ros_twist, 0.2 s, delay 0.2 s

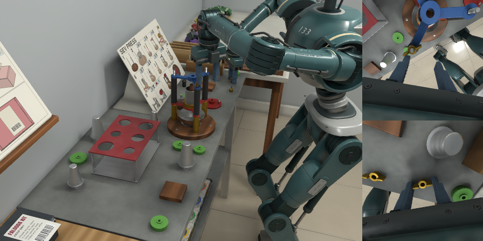R 249 -396 17, 0 0 -100, 19 -98 0, 39. L 432 61 241, 0 -1 -100, -91 -41 0, 52. Base. Camera 598 1271 828, -5 -85 -53, -100 6 1

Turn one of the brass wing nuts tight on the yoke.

right_twist: {linear: {x: 0.000, y: 0.000, z: 0.000}, angular: {x: 0.00, y: 0.00, z: 0.00}}
right_gripper: {position: 0.031}
left_twist: {linear: {x: 0.003, y: -0.105, z: 0.002}, angular: {x: 0.01, y: -0.02, z: -0.07}}
left_gripper: {position: 0.052}
cmd_vel: {linear: {x: 0.000, y: 0.000}, angular: {z: 0.00}}
